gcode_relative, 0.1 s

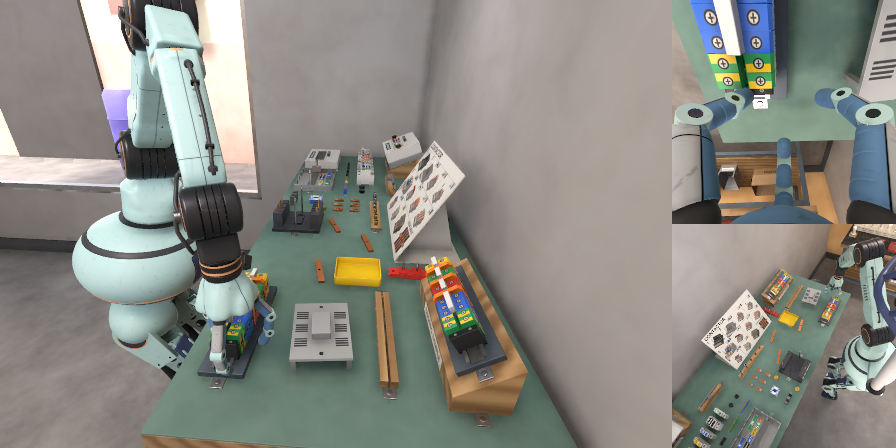R 241 -430 891, 3 -2 -100, 77 -63 4, 71, tips 0 -44 148, 38 22 147, -37 22 146. Base. Camera 369 -856 1328, 8 90 -44, 100 -8 1

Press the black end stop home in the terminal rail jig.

G91 G1 X-2.3 Y-0.5 Z4.2 A0.4 B1.5 C-0.3 S74.3
